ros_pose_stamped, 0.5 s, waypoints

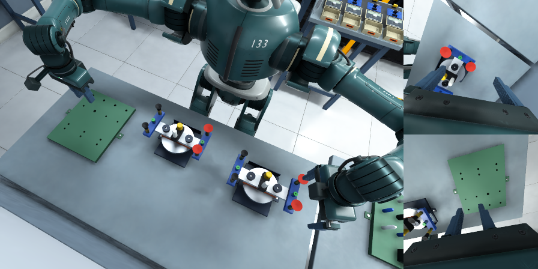R 403 -375 200, -2 -1 -100, 0 -100 1, 35. L 407 346 216, -1 1 -100, 94 33 -1, 110. Base. Camera 629 108 757, -44 -15 -89, -43 90 6
right_pose: {position: {x: 0.4030, y: -0.3747, z: 0.2003}, orientation: {x: 1.000, y: 0.001, z: -0.008, w: 0.003}}
right_gripper: {position: 0.0352}
left_pose: {position: {x: 0.4073, y: 0.3456, z: 0.2160}, orientation: {x: -0.577, y: -0.817, z: 0.001, w: 0.006}}
left_gripper: {position: 0.1100}
base: {forward: 0.0000, left: 0.0000, turn_left: 0.000}

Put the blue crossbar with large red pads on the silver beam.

right_pose: {position: {x: 0.4068, y: -0.3975, z: 0.1957}, orientation: {x: 1.000, y: 0.001, z: -0.007, w: 0.006}}
left_pose: {position: {x: 0.4074, y: 0.3457, z: 0.2159}, orientation: {x: -0.577, y: -0.817, z: 0.000, w: 0.006}}
base: {forward: 0.0001, left: 0.0000, turn_left: 0.000}
